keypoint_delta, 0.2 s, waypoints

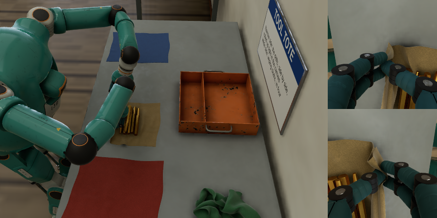R -214 968 848, -33 94 0, -94 -33 4, 0, tips 0 -4 146, 12 6 147, -12 6 148. L -207 967 1030, -32 95 1, 95 32 -5, 0, tips 0 6 146, 12 -2 147, -12 -2 147. Base. Camera 1022, 0 71 70, 100 0 0

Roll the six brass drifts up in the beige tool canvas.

R488496500514503500513506500t500532478i500474485m500472484 L488497502518504498509504498t500469479i500525485m500526484 B501500500
